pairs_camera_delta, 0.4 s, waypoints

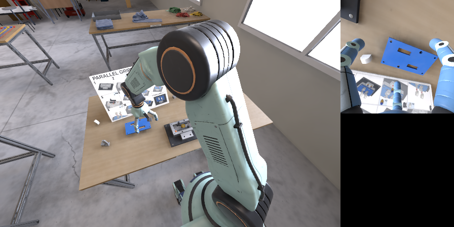R -158 43 675, -1 60 80, -98 14 -11, 134, tips 0 -75 147, 65 37 147, -65 38 147. Base. Camera 658, 0 -58 -81

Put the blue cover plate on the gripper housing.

position x=-29 y=+8 z=+14 rotation rx=+0.9 ry=-5.2 rz=-6.6 grip=+1 thumb thumb_x=+0 thumb_y=+0 thumb_z=+0 index index_x=+0 index_y=+0 index_z=+0 middle middle_x=+0 middle_y=+0 middle_z=+0 | base forward=+0 left=+0 turn_left=+0.0
